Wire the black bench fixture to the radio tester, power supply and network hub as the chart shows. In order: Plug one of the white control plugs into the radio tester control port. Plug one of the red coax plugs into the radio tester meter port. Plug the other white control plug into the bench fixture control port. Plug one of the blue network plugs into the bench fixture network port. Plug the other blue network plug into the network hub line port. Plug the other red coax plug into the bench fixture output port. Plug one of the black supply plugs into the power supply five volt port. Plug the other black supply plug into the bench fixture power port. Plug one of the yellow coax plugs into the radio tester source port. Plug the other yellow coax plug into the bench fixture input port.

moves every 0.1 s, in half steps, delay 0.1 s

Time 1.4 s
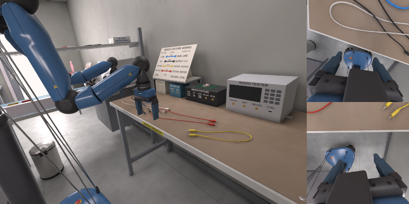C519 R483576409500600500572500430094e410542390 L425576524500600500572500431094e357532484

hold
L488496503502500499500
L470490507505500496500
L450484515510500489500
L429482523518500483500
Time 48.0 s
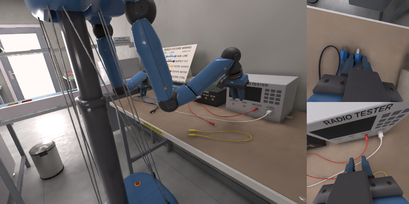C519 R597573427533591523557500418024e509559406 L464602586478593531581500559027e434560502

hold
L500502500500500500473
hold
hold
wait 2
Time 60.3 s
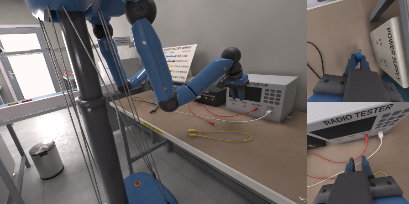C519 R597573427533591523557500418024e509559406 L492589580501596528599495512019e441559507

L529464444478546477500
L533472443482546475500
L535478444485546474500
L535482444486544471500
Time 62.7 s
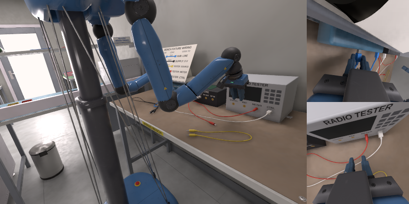C519 R597573427533591523557500418024e509559406 L534592543566570473544435438019e438560502

L504498503500498500500
hold
L504500503
hold
L510500506
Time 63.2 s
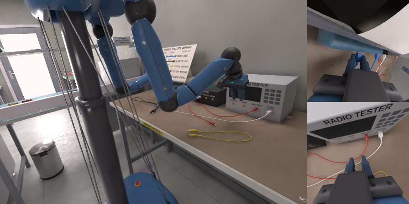C519 R597573427533591523557500418024e509559406 L534592543566571473545435439019e439559503

L517500512
L518498514
L521500517
L526500518
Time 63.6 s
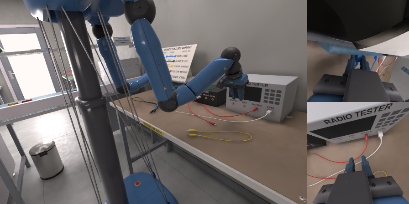C519 R597572427533591523557500418024e508559406 L535592544565571473545435439019e440559504

L526500518
L527500520
L525500519
L513500509
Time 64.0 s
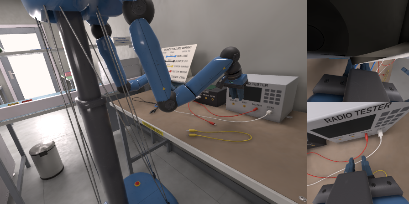C519 R596572426534591524557500418024e508559406 L536592544564571472545435439019e442559506

L500500500
L498500496
hold
hold
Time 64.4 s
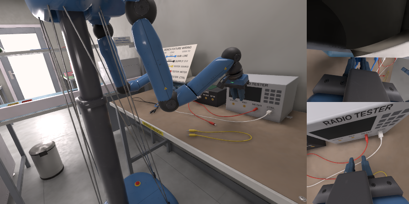C519 R598573427533592523557500418024e509559406 L536592544566571474545435439019e440559504

hold
L500500500500500500510
L499500498500502500505
hold
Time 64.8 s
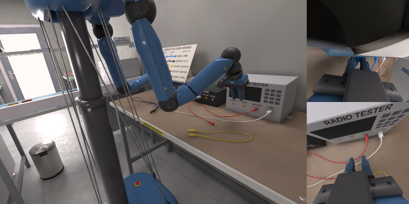C519 R597573427533591523557500418024e509559406 L536592544566570474545435439019e440559504

hold
L497496499
L484482503
L470468507506498504500
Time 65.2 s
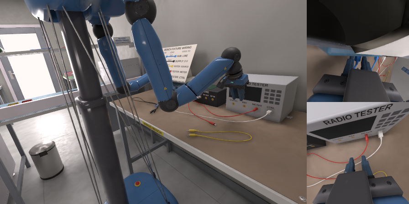C519 R597573427533591523557500418024e509559406 L535591544566570473544435438024e440559504

L464466499522498514500
L461468487538500524500
L462470485547502529500
L466470489550502532500
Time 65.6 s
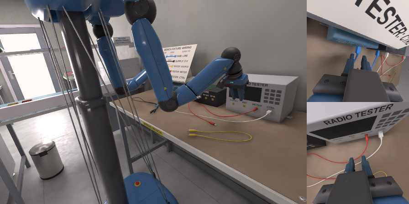C519 R597573427533591523557500418024e509559406 L528584543558580486551451429024e436560500

L470468492548500532500
L471466494542500529500
L477464493529502519500
L483466492514502511500
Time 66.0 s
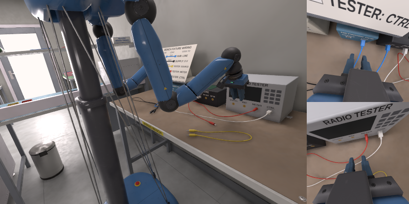C519 R597573427533591523557500418024e509559406 L521577541538591517557492418024e436560497

L491480495506500504500
hold
hold
hold
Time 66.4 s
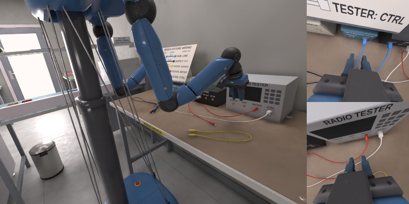C519 R597573427533591523557500418024e509559406 L518573540534591524557500418024e436560497

R500496500 L500496500
R500482500e500484500 L500482500e503482501
R500466500e500466500 L500466500e501466502
R500454500e503458501 L498454501e503458501
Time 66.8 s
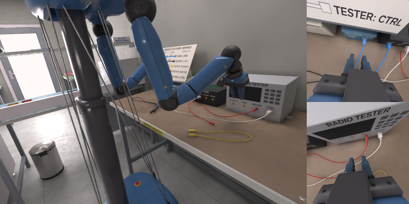C519 R597570427533591523557500418024e509557406 L519570540534591523557500418024e437559497

R497450499e504458500 L497452499e505460502
R498454501e503460501 L499454498e505460502
R500460500e500460500 L500460500e503460501
R502466499e497460499 L500466500e500460500
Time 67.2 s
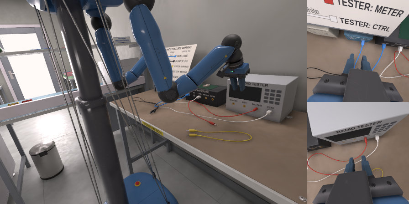C519 R597559427533591523557500418024e509548406 L518559540534591523557500418024e437550497

R500476500e493464499 L500476500e494462496
hold
hold
hold
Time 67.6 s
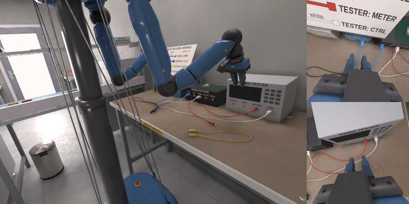C519 R597556427533591523557500418024e508541406 L518556540534591523557500418024e436543497

hold
hold
R489512496499508503500
R477526493499518507500
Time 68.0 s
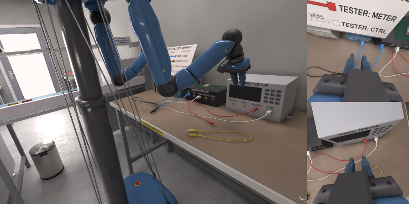C519 R597556427533592523556500417024e509541406 L518555540534591523557500418024e437543497

R468534493500532509500
R465534492499546512500
R464532495500552513500
R467530496499554512500
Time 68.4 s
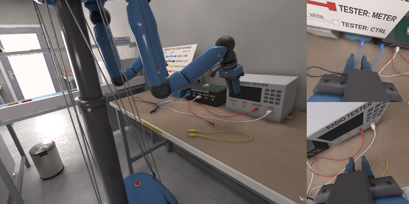C519 R590563425531594513530503405024e502543406 L518555540534591524557500418024e436543497

R470528497498554510500
R470526497497554508500
R470526497496556506500
R471524498495556504500
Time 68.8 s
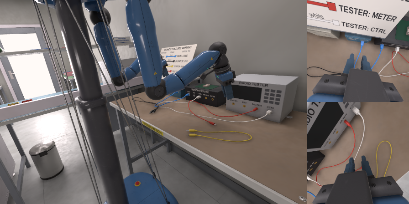C519 R583570425527596499488502401024e496543406 L518555540534591523557500418024e436543497

R472524498495554503500
R472524498496554500500
R471524498495556498500
R469526499494556496500
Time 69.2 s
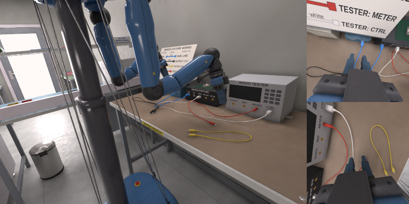C519 R577575424522596485448499415024e493543405 L518555540534591523557500418024e436543497

R467530500493554494500
R467532500492554493500
R465538501493548490500
R463544502494538492500
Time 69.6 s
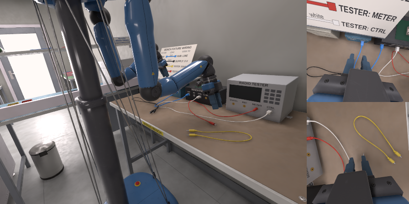C519 R569582424518594471417498444024e490543404 L518555540534591523557500418024e436543497

R470540503496522495500
R478532501499508498500
R489518501
hold
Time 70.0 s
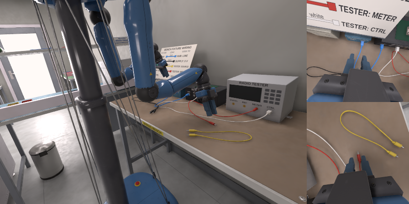C519 R563591424516593466410500456024e487543402 L518555540534591523557500418024e436543497

R500500500
hold
R500502500
R500516500
R500530500
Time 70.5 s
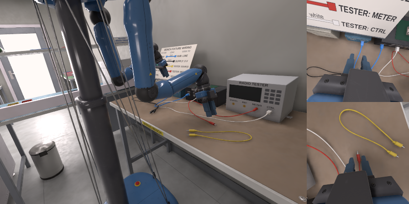C519 R563592424516593466410500456024e486543402 L518555540534591523557500418024e436543497

R500538500500502500500
R501540502
R501534502
R498524501
